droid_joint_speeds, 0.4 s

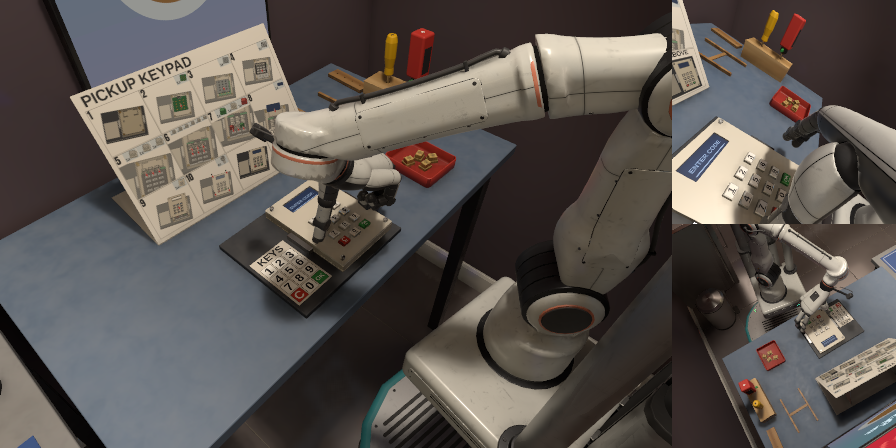R joints -43 -6 121 -67 104 100, 413 131 936, 9 -2 -100, 18 -98 4, 136, tips 22 -16 175, 34 149 177, 9 149 178, -14 57 96, -31 55 88. Torso joints 380. Base. Camera -52 531 1542, 54 -43 -73, -61 -79 1

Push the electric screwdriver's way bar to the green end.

[0.16, -0.15, 0.07, -0.09, -0.06, -0.10, 0.14, 0.000, 0.036, 0.005, 0.000, -0.037, 0.003, 0.000, -0.038, 0.000, 0.000, 0.001, -0.003, 0.001, 0.002, -0.003, 0.000, 0.000, 0.000, 0.000]
